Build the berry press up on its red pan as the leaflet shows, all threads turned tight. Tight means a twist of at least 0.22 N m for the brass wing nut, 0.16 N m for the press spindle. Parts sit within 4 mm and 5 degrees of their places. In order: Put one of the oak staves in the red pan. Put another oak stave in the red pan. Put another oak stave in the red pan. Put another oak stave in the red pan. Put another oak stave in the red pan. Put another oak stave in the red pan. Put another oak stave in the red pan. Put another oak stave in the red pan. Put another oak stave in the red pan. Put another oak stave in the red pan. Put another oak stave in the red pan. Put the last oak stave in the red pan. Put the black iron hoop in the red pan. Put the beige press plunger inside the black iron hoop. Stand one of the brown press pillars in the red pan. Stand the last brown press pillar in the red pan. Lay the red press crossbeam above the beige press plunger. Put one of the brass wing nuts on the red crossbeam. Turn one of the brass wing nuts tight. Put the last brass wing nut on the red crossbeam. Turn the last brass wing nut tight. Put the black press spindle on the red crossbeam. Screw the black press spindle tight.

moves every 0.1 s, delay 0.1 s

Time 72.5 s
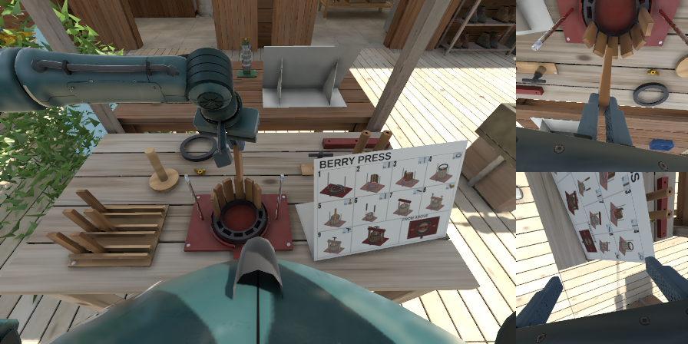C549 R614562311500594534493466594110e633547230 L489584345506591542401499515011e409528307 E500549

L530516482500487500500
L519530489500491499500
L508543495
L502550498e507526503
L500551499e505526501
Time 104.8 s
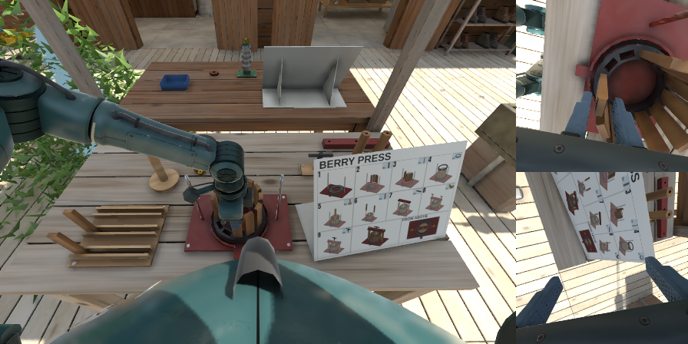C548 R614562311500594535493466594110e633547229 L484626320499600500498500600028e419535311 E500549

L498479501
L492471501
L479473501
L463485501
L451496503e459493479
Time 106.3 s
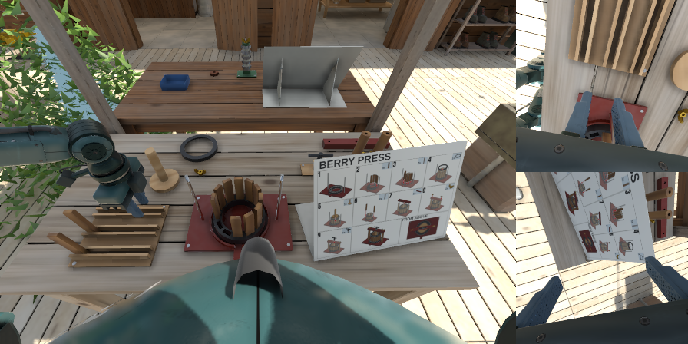C549 R614562311500594535493465594110e633547229 L422617323499600499498501600028e373532274 E500549

L444503503
L444502503
L444503503
L446503502
L448502502
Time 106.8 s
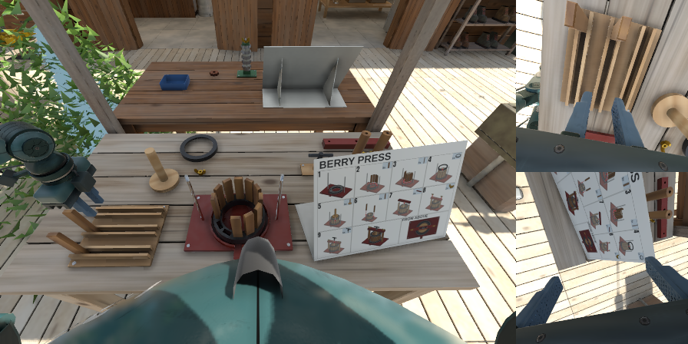C548 R614562311500594535493466594110e633547230 L392618324499600499498501600028e367536258 E500549

L457502502
L470501502
L484500501
L494500500
hold
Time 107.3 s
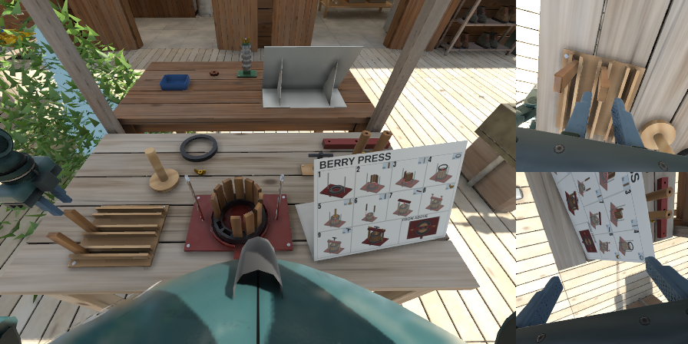C549 R614562311500594535493466594110e633547230 L372619324499600498498501600028e366537254 E500549

hold
L501504501
L501509501
L501515501
L501517501e501500509
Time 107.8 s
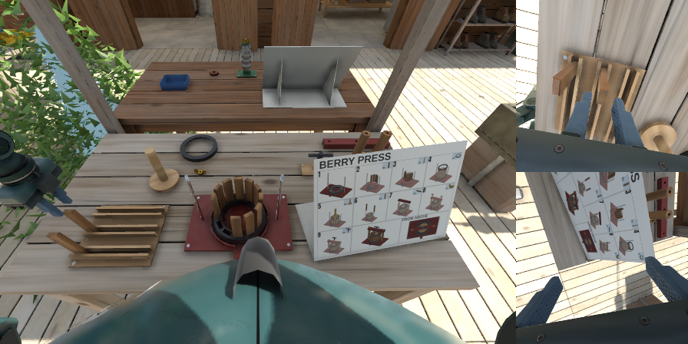C548 R614562311500594535493466594110e633547230 L372621324499600498498502600028e366537255 E500549

L500515500
L500511500
L500506500
hold
hold
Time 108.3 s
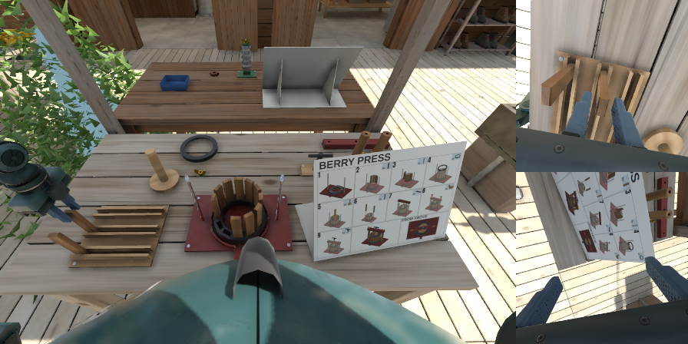C549 R614562311500594535493466594110e633547229 L372628324499600498498502600028e367538258 E500549

L500500500500501500472
hold
L500500500500500500500
hold
hold
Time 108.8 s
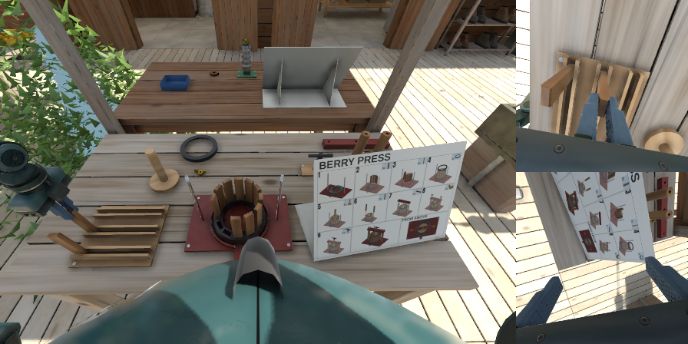C549 R614562311500594535493466594110e633547229 L372628324499600498499502600012e367538258 E500549

hold
L500499500
L500493500
L501484500
L504472500
L509463500500501500500
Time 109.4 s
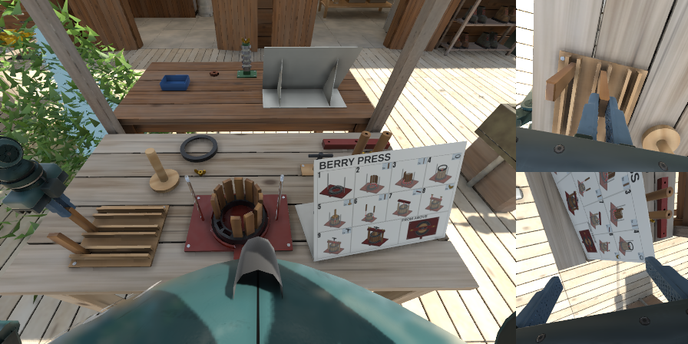C549 R614562311500594535493466594110e633547229 L373623324499600499498501600011e367538257 E500549

L522466499500504500500
L537474499500506500500
L548481499499507500500
L551485499499507500500
L552486498500507500500
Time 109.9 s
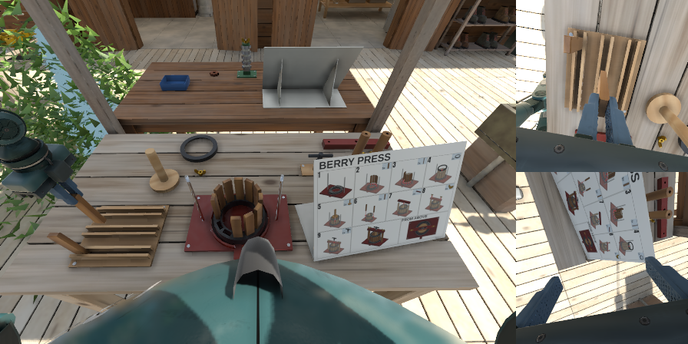C548 R614562311500594535493466594110e633547229 L390608324498600499507501600011e366536255 E500549

L553486498500508499500e507490520
L553486498500508499500
L552485499500508500500
L553486499499508500500
L553486498499508499500
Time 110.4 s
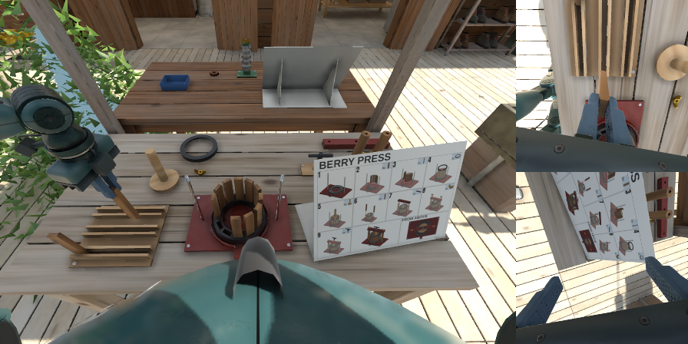C549 R614562311500594534493466594110e633547229 L418601324498600500521501598011e370531266 E500549

L553486498500507499500e519487532
L552485498500507500500e524484534
L553485499500508500500e526485534
L553486499500508499500e529489533
L552486499500508499500e533488532
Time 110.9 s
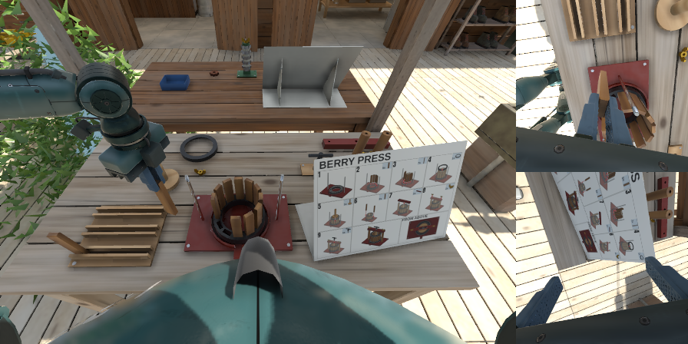C549 R614562311500594534493466594110e633547229 L446593323498600500534501594011e381524284 E500549

L552486498500508500500e536487531
L550487499500507500500e537489528
L546492498500506499500e536493524
L535507499500505499500e529501519
L522523499500503499500e520509514
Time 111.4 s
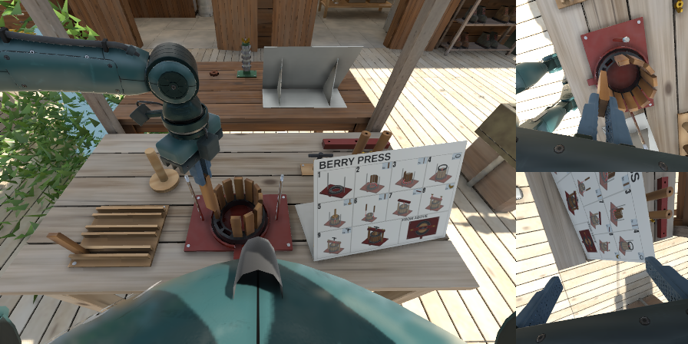C549 R614562311500594535493466594110e633547229 L472587323499600500546501589011e400519300 E500549

L510539500
L502548500
L499551500
L499547500
L500535500e507516505
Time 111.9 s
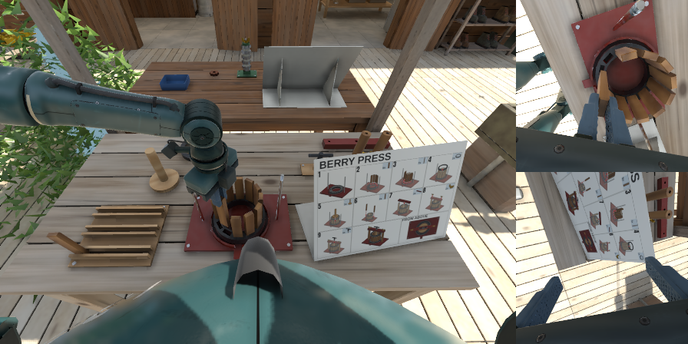C549 R614562311500594535493466594110e633547229 L476610323499600499548501588011e407528306 E500549

L500522500
L500510500
hold
hold
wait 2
L499503500500501500500
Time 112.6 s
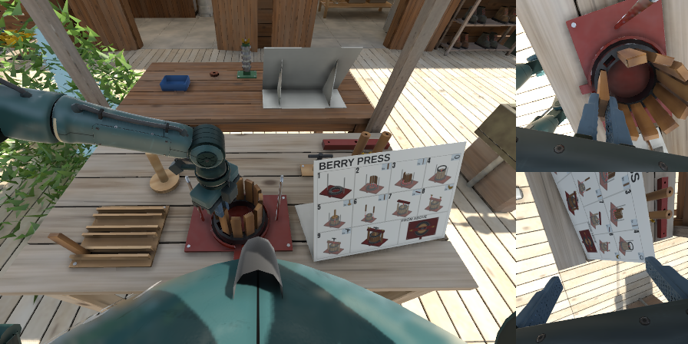C548 R614563311500594535493466594110e633547229 L476619322499600500548501588011e408534307 E500549

L499507500
L499512499
L500515499
L500516500
L500515500
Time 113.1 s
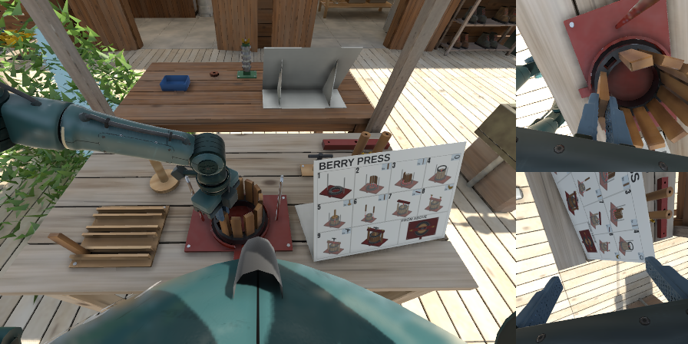C548 R614563311500594535493466594110e633547229 L476624322499600500549501587011e409537307 E500549

L500509500
hold
hold
L500500500500500500517
hold
hold
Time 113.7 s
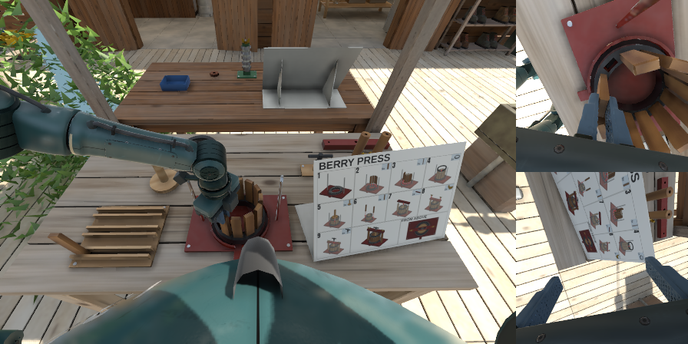C548 R614563311500594535493466594110e633547229 L476627322499600500549501587012e409539308 E500549

hold
L500499500
L500494500
L500486500
L496476500500499500500
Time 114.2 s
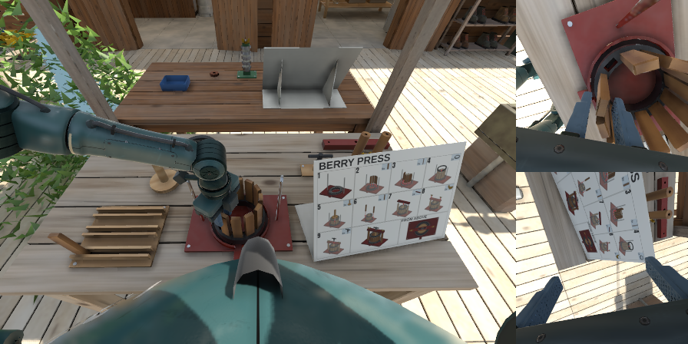C549 R614563311500594535493466594110e633547229 L476627322499600500549501587028e409539307 E500549

L489471499500498500500
L475477497500496500500e476483486
L462489495500495501500
L453498494500494501500
L449501494500493500500
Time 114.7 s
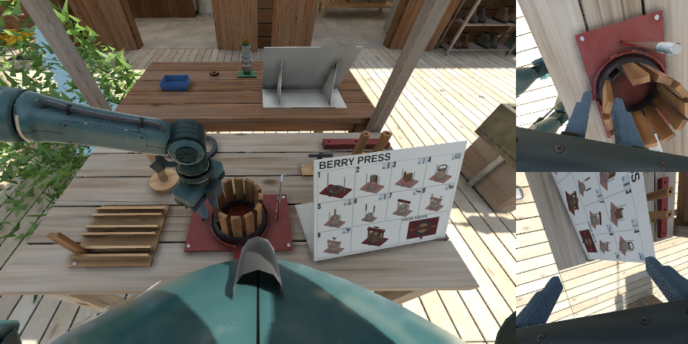C549 R614562311500594534493466594110e633547229 L466615321499600500544500590028e399531302 E500549

L448503494499492500500
L447503494499492500500e464499462
L447503493500492500500
L448502493500492500500
L448503493500492501500
